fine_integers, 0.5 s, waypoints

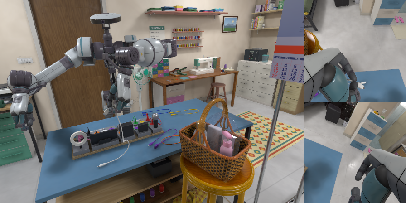R 774 -395 188, 0 1 -100, 100 1 0, 9, tips 24 37 133, 26 79 136, 8 54 93. L 884 14 282, -20 -59 -78, -79 -38 49, 0, tips 24 -49 134, 28 -70 136, 9 -55 81. Base. Camera 1617 83 576, -92 16 -35, 19 98 -4
77376,-39532,18801,-22034,-22271,-34,895,2399,3713,13309,2614,7885,13550,806,5412,9286,88360,1361,28231,21713,-11862,1552,0,2431,-4876,13355,2751,-6962,13571,886,-5514,8144,0,0,0

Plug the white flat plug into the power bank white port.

77320,-39547,18839,-22033,-22270,-32,859,2425,3681,13303,2611,7877,13543,849,5406,9248,88272,1680,27390,21731,-11872,1539,52,2505,-5260,13168,2752,-6663,13371,886,-5505,8168,-3,7,-4
